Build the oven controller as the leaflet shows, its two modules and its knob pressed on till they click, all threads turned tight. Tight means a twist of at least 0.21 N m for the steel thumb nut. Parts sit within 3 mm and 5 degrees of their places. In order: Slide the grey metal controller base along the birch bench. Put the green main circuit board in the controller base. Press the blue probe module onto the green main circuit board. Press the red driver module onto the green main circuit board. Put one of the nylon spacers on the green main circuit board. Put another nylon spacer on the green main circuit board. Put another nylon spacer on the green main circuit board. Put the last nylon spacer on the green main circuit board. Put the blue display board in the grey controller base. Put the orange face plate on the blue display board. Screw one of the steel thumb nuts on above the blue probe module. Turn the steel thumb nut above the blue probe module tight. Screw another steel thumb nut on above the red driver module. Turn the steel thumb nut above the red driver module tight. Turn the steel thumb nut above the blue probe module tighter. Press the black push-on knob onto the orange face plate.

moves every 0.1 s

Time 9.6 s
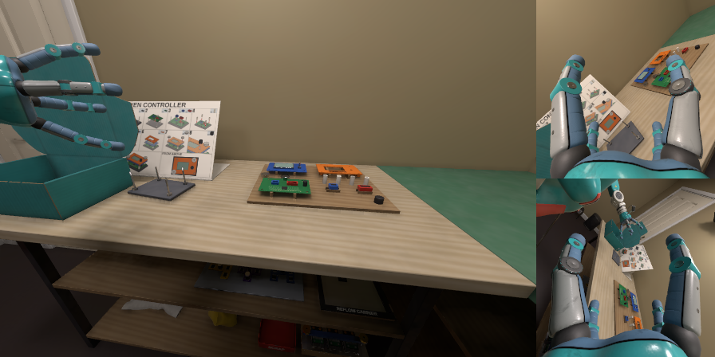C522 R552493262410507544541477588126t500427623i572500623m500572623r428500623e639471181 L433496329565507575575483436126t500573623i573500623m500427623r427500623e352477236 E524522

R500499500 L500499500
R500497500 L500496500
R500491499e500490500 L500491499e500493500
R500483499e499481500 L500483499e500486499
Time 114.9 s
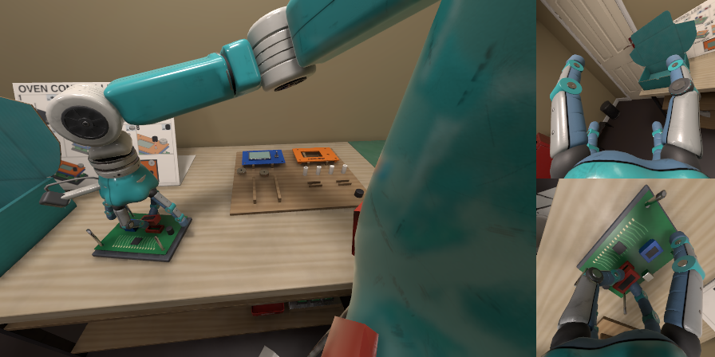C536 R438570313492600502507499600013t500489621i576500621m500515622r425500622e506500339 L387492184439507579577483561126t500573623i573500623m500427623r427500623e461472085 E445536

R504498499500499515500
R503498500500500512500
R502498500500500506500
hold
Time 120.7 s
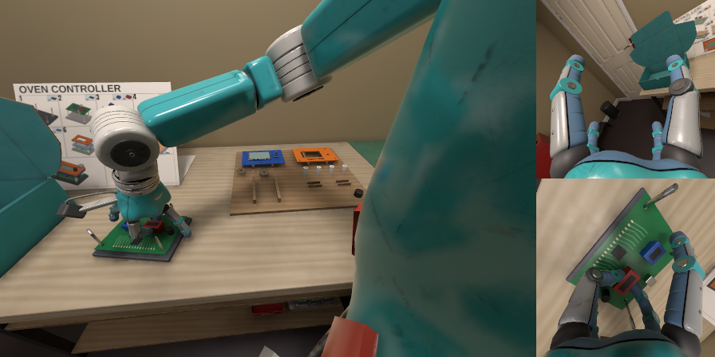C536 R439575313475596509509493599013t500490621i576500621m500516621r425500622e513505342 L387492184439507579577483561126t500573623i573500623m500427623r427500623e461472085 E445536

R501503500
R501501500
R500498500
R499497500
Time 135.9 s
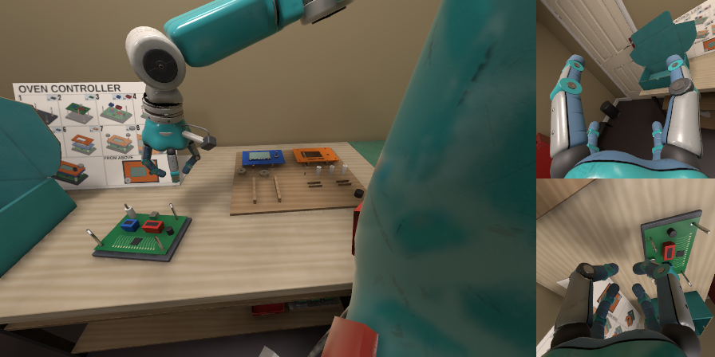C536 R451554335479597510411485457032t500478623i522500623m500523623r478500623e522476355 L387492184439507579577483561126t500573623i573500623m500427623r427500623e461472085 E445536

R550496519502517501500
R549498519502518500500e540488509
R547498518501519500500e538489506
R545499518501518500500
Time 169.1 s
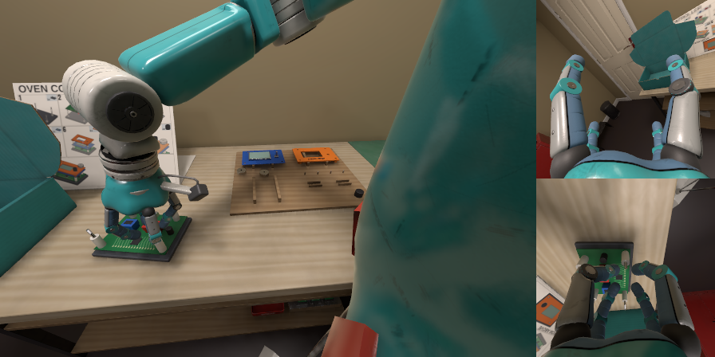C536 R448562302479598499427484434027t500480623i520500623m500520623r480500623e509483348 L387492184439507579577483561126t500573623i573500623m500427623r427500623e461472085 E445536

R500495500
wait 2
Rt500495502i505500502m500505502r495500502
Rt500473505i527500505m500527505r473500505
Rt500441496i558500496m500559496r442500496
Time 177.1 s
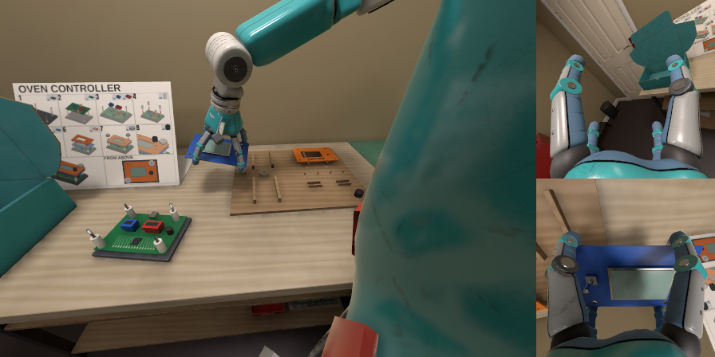C536 R469554355476595522432467565126t500424621i576500621m500576621r425500621e547472359 L387492184439507579577483561126t500573623i573500623m500427623r427500623e461472085 E445536

R467496458495502503500t500509503i484499505r514499505
R467498458494502502500e464512495
R467499458494502500500i484499505r515499505e461510493
R467501459492502495500i485499505m501485505r515499505e455510489
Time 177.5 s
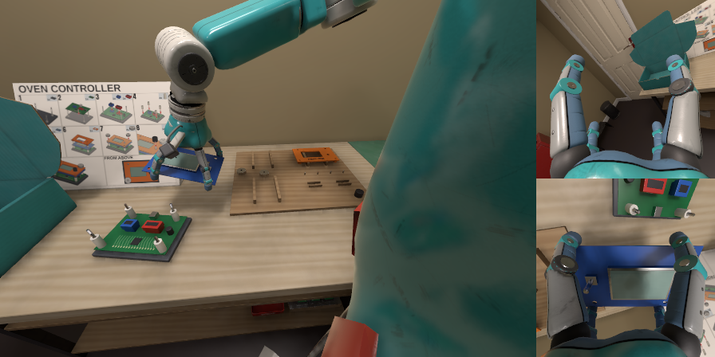C536 R454554337475596514434473570126t500424621i575500621m500576621r424500621e532477357 L387492184439507579577483561126t500573623i573500623m500427623r427500623e461472085 E445536

R466502459490502490500i485499505m501485505r515499505
R466505460490502487500i485499505m501485505r515499505
R467508461492501486500i485499505m501485505r515499505
R472512465494501489500i485499505r515499505
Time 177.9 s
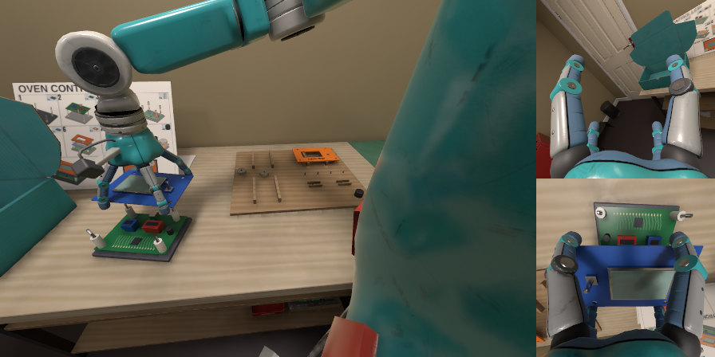C536 R440557319495600501433495574126t500424621i576500621m500576621r424500621e509482348 L387492184439507579577483561126t500573623i573500623m500427623r427500623e461472085 E445536

R479515472497501493500t500509503i485498505r515498505
R488515484499501496500i485498505r515498505
R495513493i485498505r515498505
R499507498i485498505r515498505
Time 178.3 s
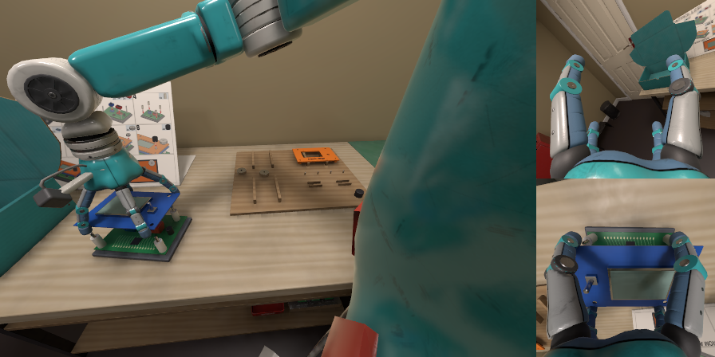C536 R435564313500600500434500575126t500424621i576500621m500576621r424500621e499488340 L387492184439507579577483561126t500573623i573500623m500427623r427500623e461472085 E445536

Ri485498505r515498505
Ri485498505r515498505
Ri485498505r515498505
Ri485498505r515498505
Ri485498505r515498505
Ri485498505r515498505
Rt500510504i485498505r515498505
R500499500i485498505m500486505r515498505
R500501499i485498505r515498505
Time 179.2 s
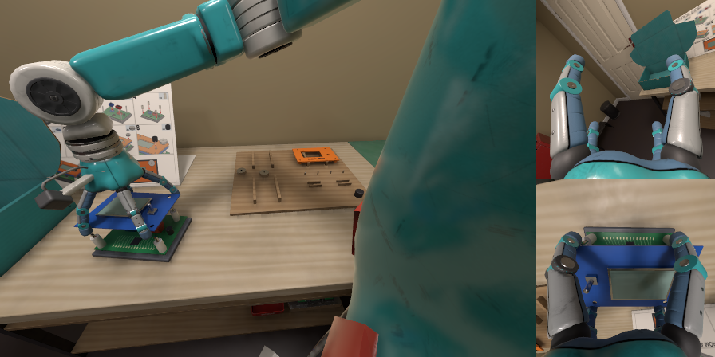C536 R435564313500600500434500575126t500424621i575500621m500576621r424500621e499488340 L387492184439507579577483561126t500573623i573500623m500427623r427500623e461472085 E445536

R500504498i485498505r515498505
R500505497501501500500i485498505r515498505
R500504497i485498505r515498505
R500504498i485498505r515498505
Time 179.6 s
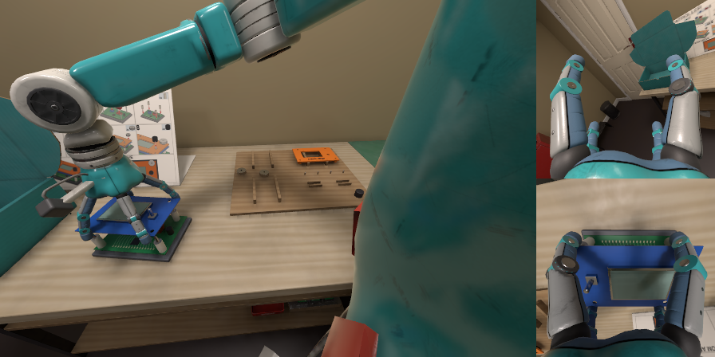C536 R435566312500600500434500575126t500424621i575500621m500576621r424500621e499490338 L387492184439507579577483561126t500573623i573500623m500427623r427500623e461472085 E445536

R500504500i485498505r515498505
R500503500i485498505r515498505
R500502500500500500500i486498505r515498505
R500501499i486498505r515498505
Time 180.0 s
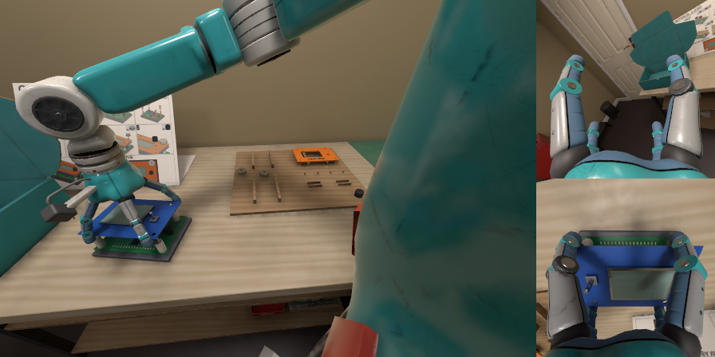C536 R435568312500600500434500575126t500424621i575500621m500576621r424500621e498491338 L387492184439507579577483561126t500573623i573500623m500427623r427500623e461472085 E445536

Ri486498505r515498505
Ri485498505r515498505
Ri485498505r515498505
R501499500i485498505r515498505
R501503500i485498505r515498505e498499499
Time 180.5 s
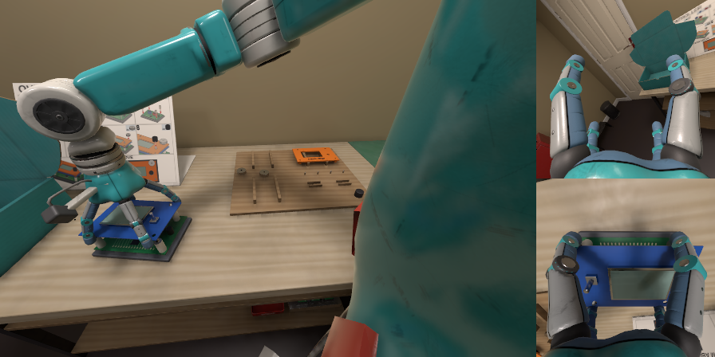C536 R435569312500600500434500575126t500424621i576500621m500576621r424500621e498491338 L387492184439507579577483561126t500573623i573500623m500427623r427500623e461472085 E445536

R500507500i485498505r515498505
R500508500i485498505r515498505
R501506500i486498505r515498505
R500503500i486498505r515498505
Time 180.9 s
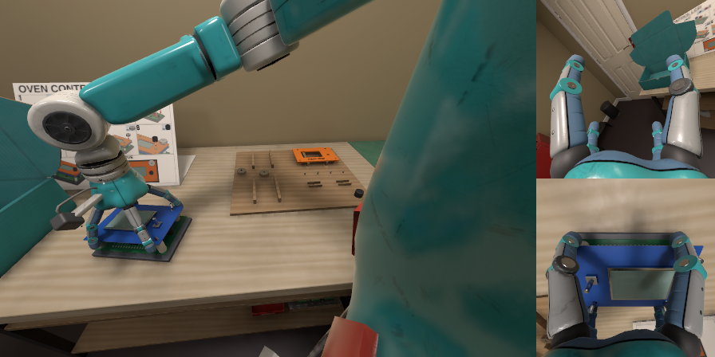C536 R435573312500600500434500575126t500424621i576500621m500576621r424500621e498492337 L387492184439507579577483561126t500573623i573500623m500427623r427500623e461472085 E445536

Ri486498505r515498505
Ri485498505r515498505
Ri486498505r515498505
Rt500507503i489498504m500489504r511498504
R501499500t500502501i496499502m500496502r504499502
Rt500499500i501500500m500501500r499500500
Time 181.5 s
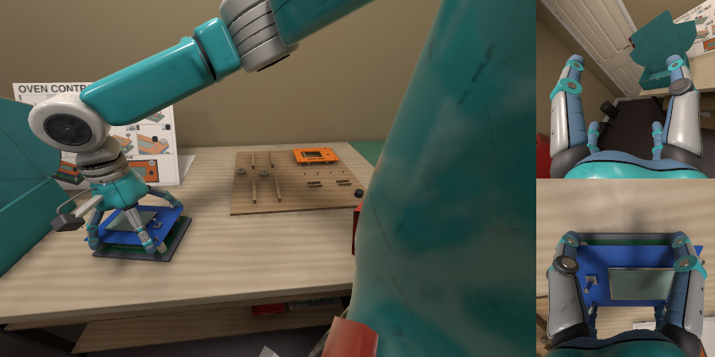C536 R435573312500600500434500575126t500423621i577500621m500577620r423500621e498493337 L387492184439507579577483561126t500573623i573500623m500427623r427500623e461472085 E445536

Rt500498499i502500499m500502499r498500499
R500498500t500497498i503500498m500503498r497500498
R500491500t500497497i504500497m500504497r496500497
R501482500t500487490i513500490m500513490r486500490
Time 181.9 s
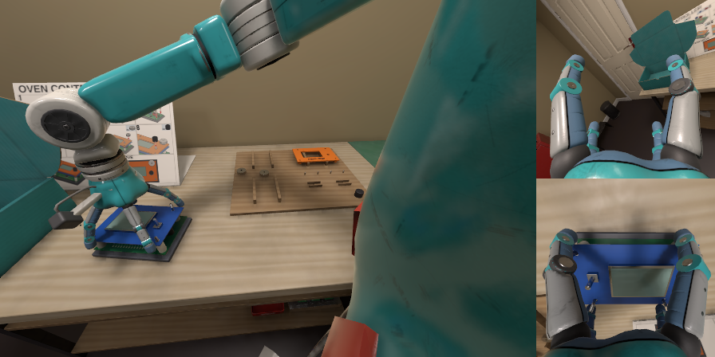C536 R435571312500600500434500575126t500419618i581500618m500581618r419500618e498492337 L387492184439507579577483561126t500573623i573500623m500427623r427500623e461472085 E445536

R505472503t500486489i514500490m500514490r485500490
R511466508501500501500t500489492m500511493r489500493
R524470518502499504500
R536478526502499506500
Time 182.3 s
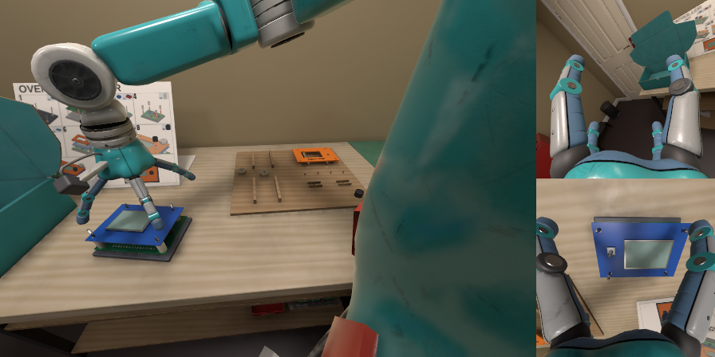C536 R442559318496600503434495575126t500406608i591500611m500594609r406500610e505485345 L387492184439507579577483561126t500573623i573500623m500427623r427500623e461472085 E445536

R542485531504499509500e551483531
R543490532506499510500e555483527
R543492531507498510500e555485521
R544494531508498508500
